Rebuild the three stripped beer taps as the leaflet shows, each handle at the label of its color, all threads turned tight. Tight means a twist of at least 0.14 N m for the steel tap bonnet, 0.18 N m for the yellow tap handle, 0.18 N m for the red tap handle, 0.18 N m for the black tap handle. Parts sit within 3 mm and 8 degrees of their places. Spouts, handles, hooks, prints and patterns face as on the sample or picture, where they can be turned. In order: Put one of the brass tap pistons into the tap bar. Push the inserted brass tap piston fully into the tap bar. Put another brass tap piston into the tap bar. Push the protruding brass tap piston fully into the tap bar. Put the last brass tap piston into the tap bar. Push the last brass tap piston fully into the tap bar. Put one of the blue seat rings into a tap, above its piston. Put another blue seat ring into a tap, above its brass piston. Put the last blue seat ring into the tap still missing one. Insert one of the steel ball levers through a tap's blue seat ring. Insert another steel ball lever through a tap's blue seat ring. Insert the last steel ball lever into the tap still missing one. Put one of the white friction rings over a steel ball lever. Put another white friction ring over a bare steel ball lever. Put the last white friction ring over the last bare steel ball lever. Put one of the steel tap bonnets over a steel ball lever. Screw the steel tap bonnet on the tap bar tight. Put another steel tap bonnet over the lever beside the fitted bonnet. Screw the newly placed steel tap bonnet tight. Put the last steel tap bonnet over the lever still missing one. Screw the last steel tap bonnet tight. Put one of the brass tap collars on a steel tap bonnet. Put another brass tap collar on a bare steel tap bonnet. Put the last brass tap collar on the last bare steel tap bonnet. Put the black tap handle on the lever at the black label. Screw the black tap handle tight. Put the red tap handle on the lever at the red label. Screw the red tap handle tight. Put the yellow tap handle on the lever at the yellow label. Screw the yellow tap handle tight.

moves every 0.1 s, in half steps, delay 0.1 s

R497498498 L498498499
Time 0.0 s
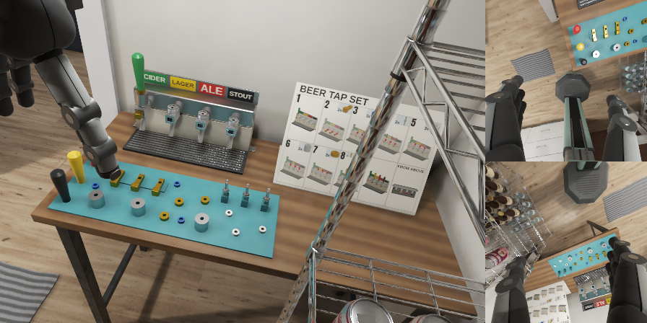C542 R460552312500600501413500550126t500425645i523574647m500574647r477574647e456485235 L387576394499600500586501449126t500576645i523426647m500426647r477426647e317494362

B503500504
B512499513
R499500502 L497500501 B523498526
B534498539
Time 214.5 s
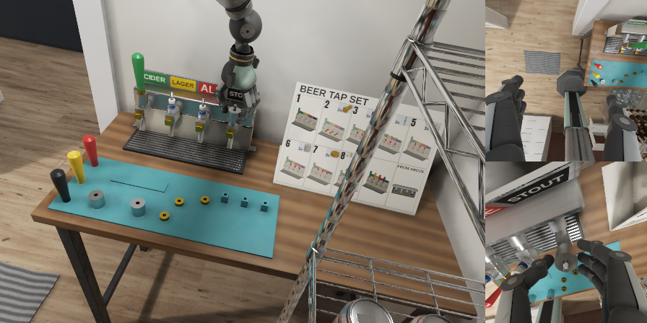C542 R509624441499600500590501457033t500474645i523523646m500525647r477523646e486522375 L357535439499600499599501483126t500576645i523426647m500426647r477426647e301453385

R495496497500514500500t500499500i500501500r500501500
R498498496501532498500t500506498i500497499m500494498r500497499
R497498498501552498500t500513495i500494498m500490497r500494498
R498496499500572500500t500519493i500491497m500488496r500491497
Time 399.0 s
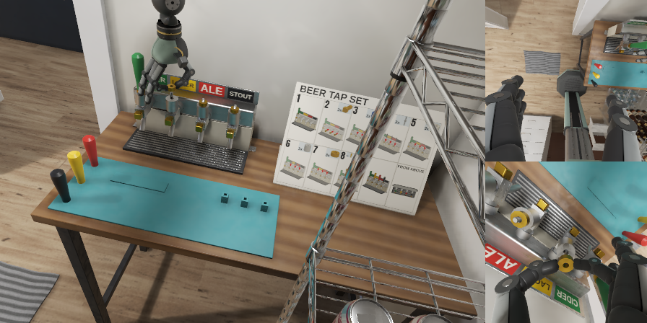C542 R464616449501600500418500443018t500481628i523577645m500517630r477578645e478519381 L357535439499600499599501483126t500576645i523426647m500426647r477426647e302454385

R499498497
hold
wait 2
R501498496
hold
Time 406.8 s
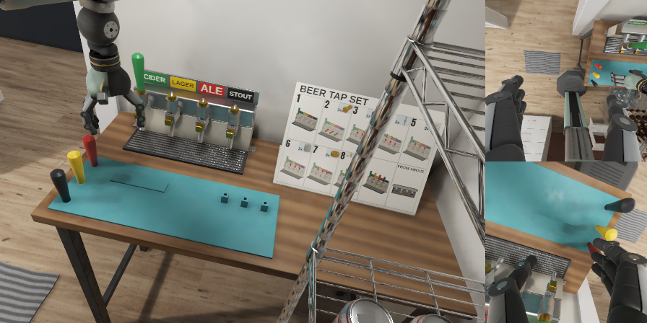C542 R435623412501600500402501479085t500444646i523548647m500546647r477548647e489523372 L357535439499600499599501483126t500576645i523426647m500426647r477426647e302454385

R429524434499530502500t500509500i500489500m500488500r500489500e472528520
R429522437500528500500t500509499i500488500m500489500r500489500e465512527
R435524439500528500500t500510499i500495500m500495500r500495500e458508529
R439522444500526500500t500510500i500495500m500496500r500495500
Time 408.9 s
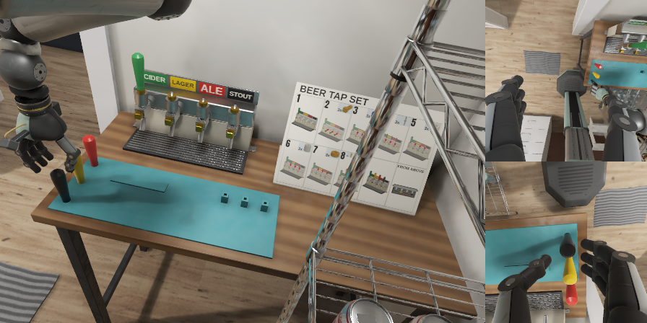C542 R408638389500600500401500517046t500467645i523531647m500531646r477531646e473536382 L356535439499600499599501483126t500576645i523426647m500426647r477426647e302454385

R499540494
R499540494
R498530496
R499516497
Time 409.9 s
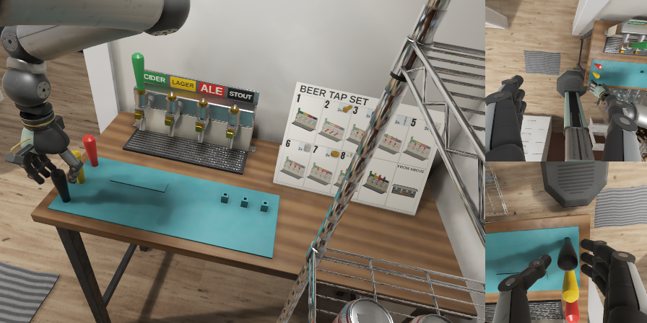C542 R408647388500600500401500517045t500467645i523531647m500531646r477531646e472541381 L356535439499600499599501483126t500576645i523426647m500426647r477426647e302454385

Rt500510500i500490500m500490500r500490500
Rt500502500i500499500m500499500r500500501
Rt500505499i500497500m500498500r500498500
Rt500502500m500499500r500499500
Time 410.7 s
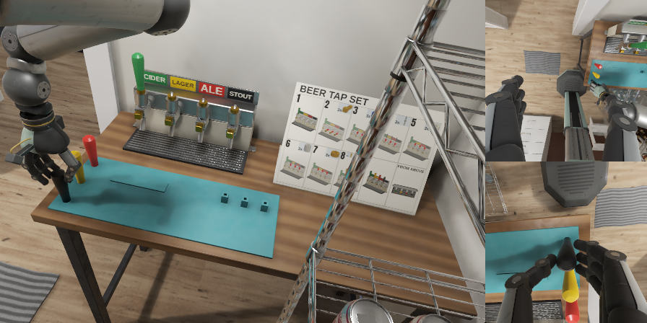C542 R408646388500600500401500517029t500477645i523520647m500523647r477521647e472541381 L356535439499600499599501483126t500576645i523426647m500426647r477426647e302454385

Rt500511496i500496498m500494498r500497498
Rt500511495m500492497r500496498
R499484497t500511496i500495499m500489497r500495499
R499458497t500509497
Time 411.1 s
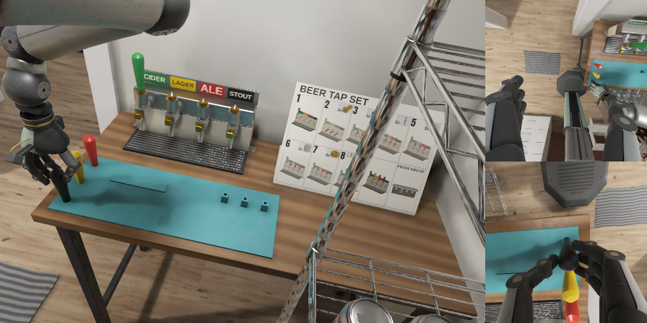C542 R408646388500600500401500517027t500480643i523517645m500525647r477518645e472541381 L356535439499600499599501483126t500576645i523426647m500426647r477426647e302454385

R509440504500496500500t500508498m500487497e517454504
R528436512500484500500
R545444519500472500500t500508498i500499500m500486496r500499500
R555458523500466500500
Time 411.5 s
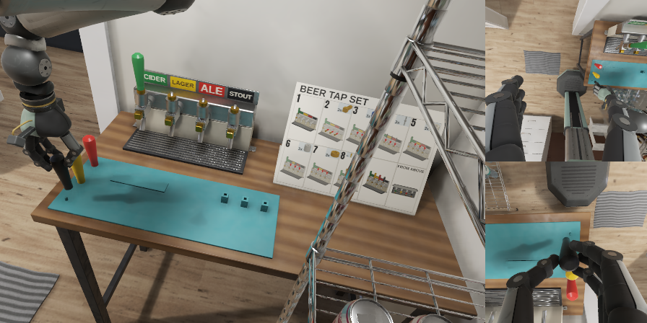C542 R412634390500600500400500509027t500481644i523514645m500525647r477515645e476533381 L356535439499600499599501483126t500576645i523426647m500426647r477426647e302454385

R558468525500464500500
R560472526500464500500t500507498m500488497
R560472526500462500500t500506498i500501500m500489497r500501500
R558472525500464500500t500505499m500490498
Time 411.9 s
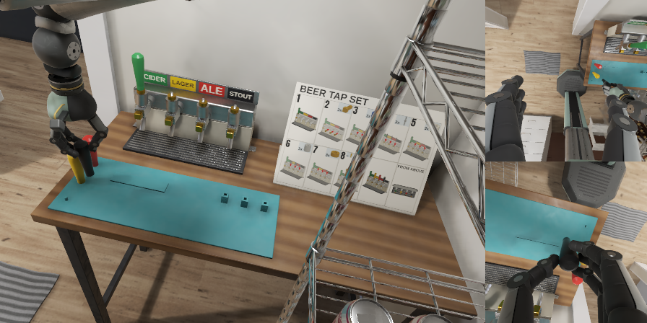C542 R427627396500600500402500478027t500481644i523514645m500525647r477515645e488524373 L357535439499600499599501483126t500576645i523426647m500426647r477426647e302454385

R558470525500464500500t500504499
R558470525500464500500i500501501m500488497r500501501
R558472525500462500500
R558472525500462500500t500504499m500490498e520468477
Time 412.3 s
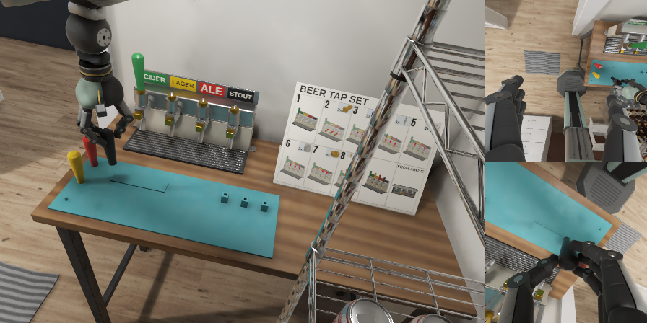C542 R440621402500600500412500452027t500480644i523515646m500525647r477516646e495518366 L357535439499600499599501483126t500576645i523426647m500426647r477426647e302454385

R558472525500464500500i500501500m500491498e516468480
R555470526500464500500t500503499r500501500e517480478
R558470525501462498500m500492498e514484480
R558470525501462498500t500502499i500501500r500502500e512480482
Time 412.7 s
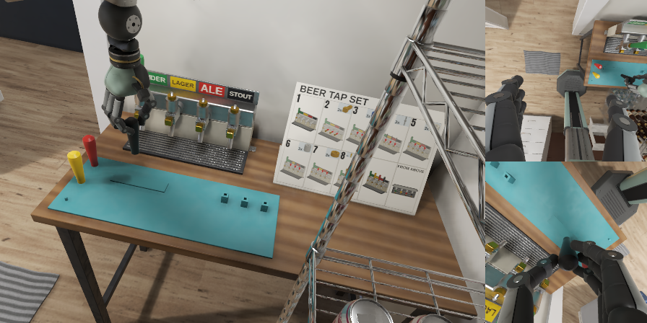C542 R451615407500600500427500432028t500479645i523516646m500525647r477517646e499513362 L357536439499600499599501483126t500576645i523426647m500426647r477426647e302454385

R558470525500464500500r500501500
R558472525500464500500t500504499m500491497
R556472524500462500500t500507498i500499500m500490497r500499500
R558470525500462500500t500508497r500498499
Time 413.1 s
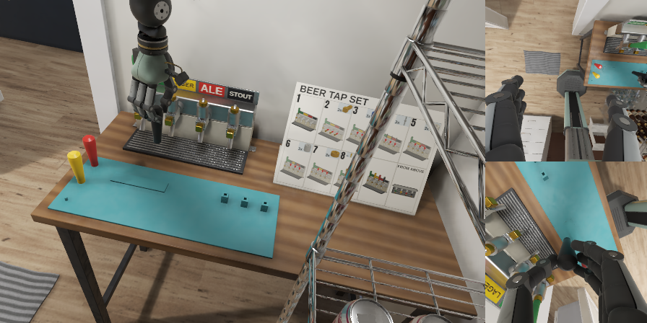C542 R466608414500600500452500412028t500478645i523516646m500523647r477518646e502508356 L357535439499600499599501483126t500576645i523426647m500426647r477426647e302454385

R555470526501464498500t500509497i500498499m500490497
R555470526501464498500t500508498
R556470524500462500500i500499500r500499500
R558468525500462500500t500508498m500489497
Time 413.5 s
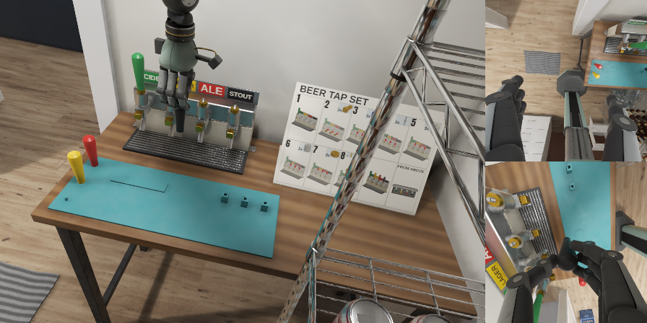C542 R477603419500600500474500403027t500479645i523515645m500524647r477516645e503506355 L357535439499600499599501483126t500576645i523426647m500426647r477426647e302454385

R558470525501462498500e490476508
R556470524501464498500t500507498m500491497e488476511
R555470526500464500500t500506499i500501500m500491498r500501501e487488515
R556470524500462500500t500504499e485490519
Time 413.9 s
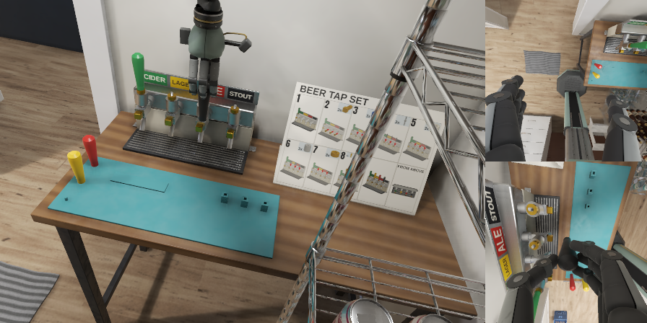C542 R492596425500600500505500400027t500479645i523515645m500524647r477516645e502501355 L357535439499600499599501483126t500576645i523426647m500426647r477426647e302454385

R557472527501462498500m500492498e480484523
R556472531501464498500t500503499i500501500r500501500e473488532
R549482538501470498500t500502499i500502500m500493498r500501500
R537498549501478498500r500502500
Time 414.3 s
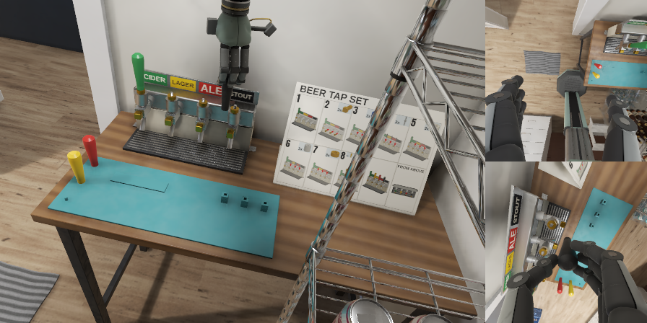C542 R504591431500600500529500404028t500479645i523516645m500524647r477517646e499499359 L357535439499600499599501483126t500576645i523426647m500426647r477426647e302454385

R524508550499486497500r500501500
R512510540t500506498i500499500m500491498r500499500
R504506522t500509498i500498500m500490498
R498500506t500510497i500497499m500490497r500497499
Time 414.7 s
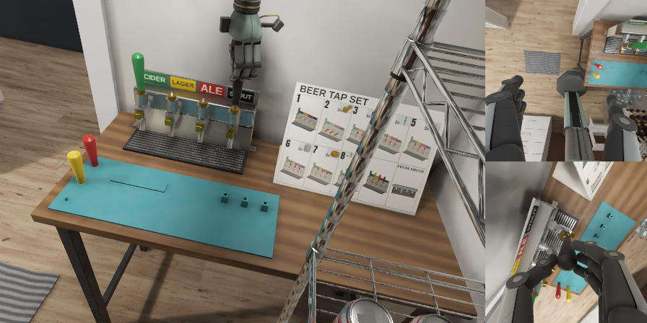C542 R509594441500600500537499407028t500478645i523517645m500524647r477517646e489502370 L357536439499600499599501483126t500576645i523426647m500426647r477426647e302454385

R498496496502500501500t500509497
Rt500506498i500499500m500491498r500499500
Rt500504499i500501501m500491498r500501500
hold
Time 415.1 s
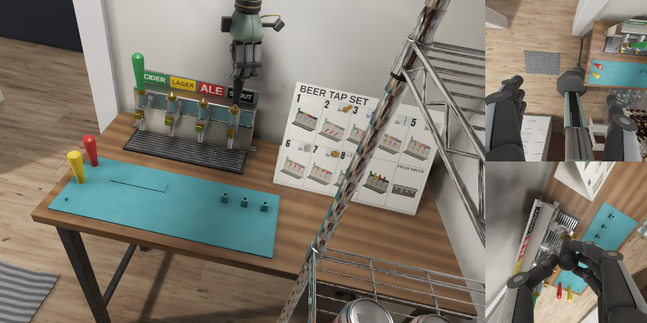C542 R509593442500600500537500407027t500480645i523515645m500525647r477516646e489502371 L357535439499600500599501483126t500576645i523426647m500426647r477426647e302454385

Rt500503500m500492498
Rt500502499i500501500r500502500
Rm500493498
R495496494i500502501r500502501
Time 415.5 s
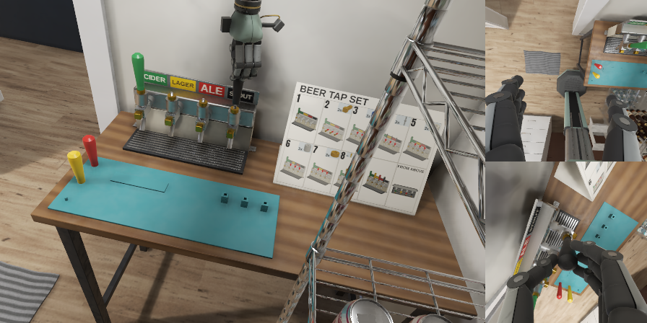C542 R509594442500600500537500407028t500478645i523516646m500524647r477517646e488503371 L357536439499600499599501483126t500576645i523426647m500426647r477426647e302454385

Ri500501500m500492498
Rt500507498i500499500m500491498r500499500
R495498497t500508498r500497499
R495498497
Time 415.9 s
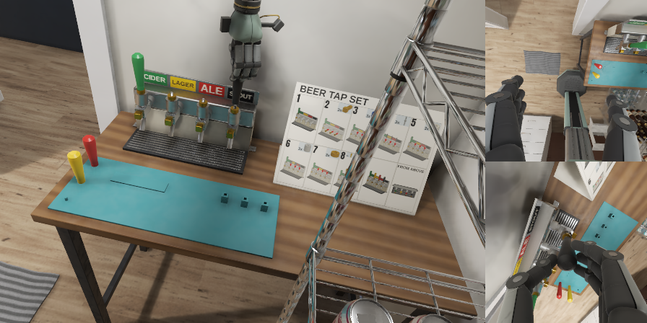C542 R509594442500600500537500407028t500478645i523516646m500523647r477518646e489502371 L357535439499600499599501483126t500576645i523426647m500426647r477426647e302454385

Rt500507498r500499500
Rt500505499m500492498
Rt500504499i500501500r500501500
Rt500503499m500493498r500501500
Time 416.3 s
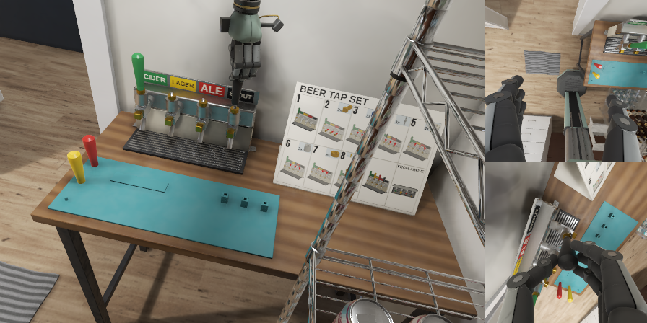C542 R508594442500600500537500407028t500479645i523516646m500524647r477517646e489502371 L357535439499600499599501483126t500576645i523426647m500426647r477426647e302454385

Rt500502499i500502500m500494498r500502500
hold
Rt500503499
Rt500507498i500499500m500492498r500499500
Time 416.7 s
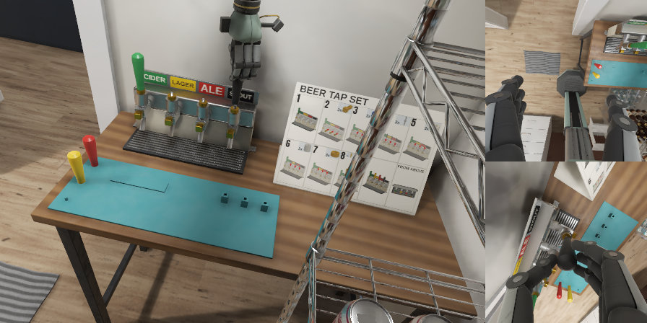C542 R508594442500600500537500407028t500478645i523517646m500523647r477518646e489502371 L357535439499600499599501483126t500576645i523426647m500426647r477426647e302454385

R498502499t500510497i500497499m500491497r500497499
R499506502
R497506501m500490498r500498500
R497506498t500507498m500491498
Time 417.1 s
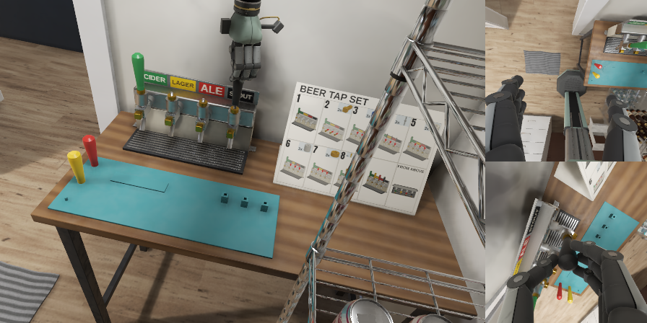C542 R509595442500600500537500407027t500480645i523515645m500524647r477516645e488503372 L357535439499600499599501483126t500576645i523426647m500426647r477426647e302454385

R498506496t500505498
R496508495t500504499i500501501m500491498r500501500
R496506495t500503499i500502501m500492498
Rt500502500r500502501
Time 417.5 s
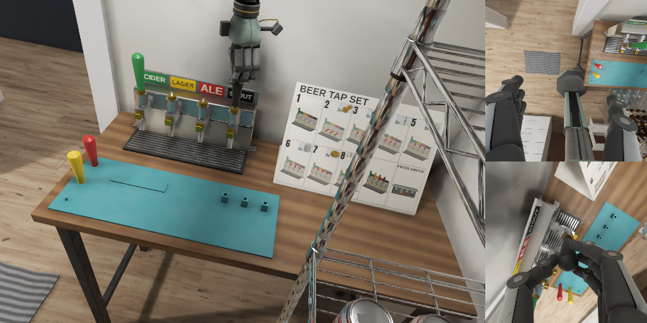C542 R508596442500600501537501407027t500480645i523516646m500525647r477516645e488504372 L356535439499600499599501483126t500576645i523426647m500426647r477426647e302454385

hold
Rt500503499m500492498r500501500
hold
hold
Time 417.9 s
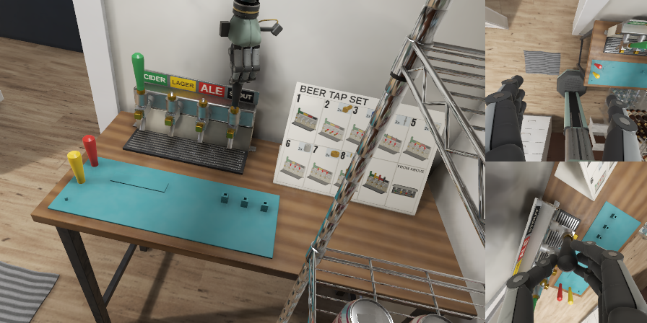C542 R508596442500600500537500407027t500479645i523516646m500524647r477517646e488504372 L357535439499600499599501483126t500576645i523426647m500426647r477426647e302454385

Rt500505499
Rt500507498i500499500m500491498r500499500
Rt500508498i500498500r500498500
R498494496
R498488496t500507498
R498488496t500505499i500501500m500492498r500501500
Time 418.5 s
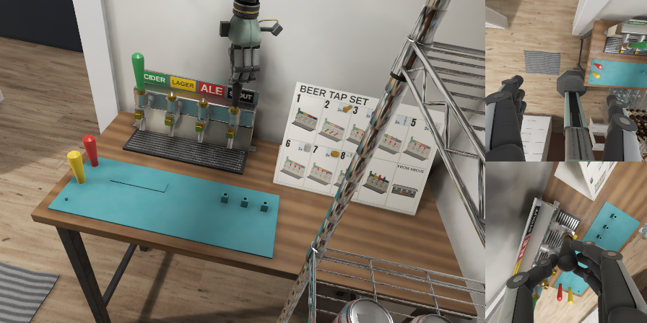C542 R509596442500600500537500407027t500479645i523515646m500524647r477516646e488504372 L357535439499600499599501483126t500576645i523426647m500426647r477426647e302454385

Rt500503499m500492498
Rt500502499i500502500m500493498r500502500
Ri500502500
hold
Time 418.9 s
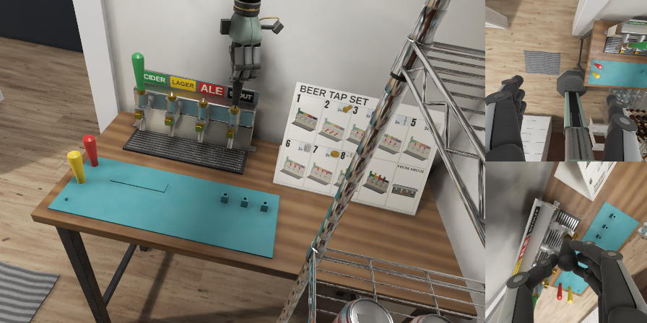C542 R509595442500600500537500407028t500479645i523516646m500524647r477517646e488503372 L357535439499600499599501483126t500576645i523426647m500426647r477426647e302454385

Rt500505499i500499500m500492498
Rt500508498m500491498r500498500
Rt500510497i500497499m500490497
Rt500509498m500490498
R496502495t500506498i500499500m500491498
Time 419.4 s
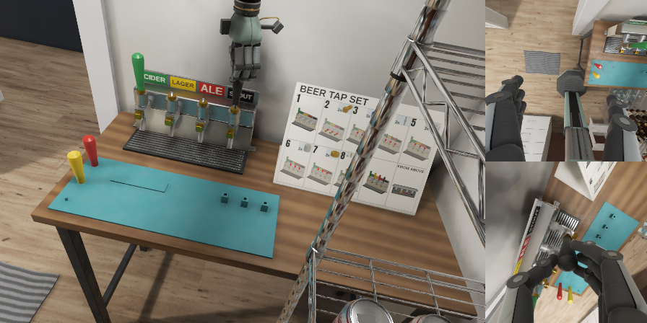C542 R509595442500600500537500407027t500479645i523515645m500524647r477516646e488503372 L357535439499600499599501483126t500576645i523426647m500426647r477426647e302454385

R496508495t500504498i500501500m500492498r500501500
R496510495t500502499i500502501m500492498r500502500
R495510497i500502501m500493499
Rm500493498
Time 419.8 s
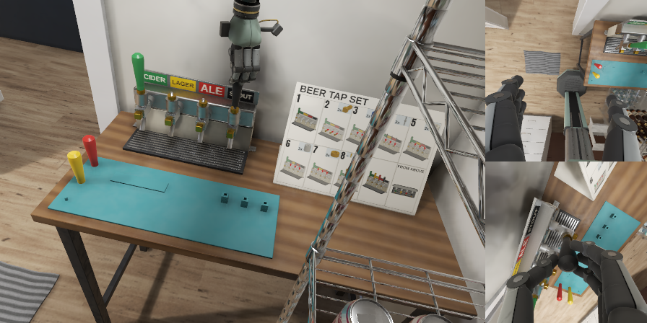C542 R509596442500600500537500407027t500479645i523515646m500524647r477516646e488504371 L357535439499600499599501483126t500576645i523426647m500426647r477426647e302454385

R498506496t500505499i500500499m500491498r500499500
Rt500506499
hold
Rt500507498i500499500
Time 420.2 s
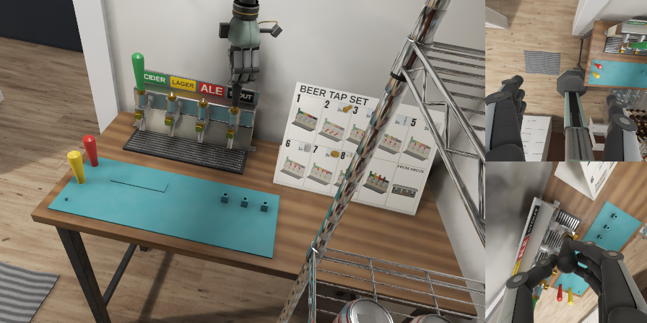C542 R508597442500600501537501407026t500479645i523516645m500523647r477516646e488505372 L356535439499600499599501483126t500576645i523426647m500426647r477426647e302454385

Rt500506498
Rm500492498
Rt500505499i500500501
R499502494t500504499i500501500m500493498r500501500
R499494494i500501500
R499488494
